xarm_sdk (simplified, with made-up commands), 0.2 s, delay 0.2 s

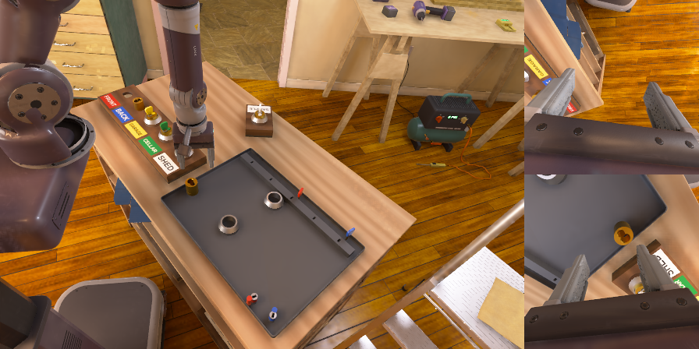R 226 -403 929, 1 0 -100, -2 100 0, 65. L 345 59 1100, 0 0 -100, 0 100 0, 94. Base. Camera -358 -466 1555, 64 -13 -76, -11 -99 7
right.set_servo_cartesian([226.4, -402.7, 929.1, 179.9, 0.4, -179.1])
right.set_gripper_position(591)
left.set_servo_cartesian([345.2, 58.8, 1100.3, -180.0, 0.0, 180.0])
left.set_gripper_position(850)
base.move(0.0, 0.0, 0.0)

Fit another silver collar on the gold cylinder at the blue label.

right.set_servo_cartesian([138.1, -457.6, 923.7, 180.3, 0.1, -181.6])
right.set_gripper_position(627)
left.set_servo_cartesian([345.5, 58.4, 1100.2, -180.0, 0.0, 180.0])
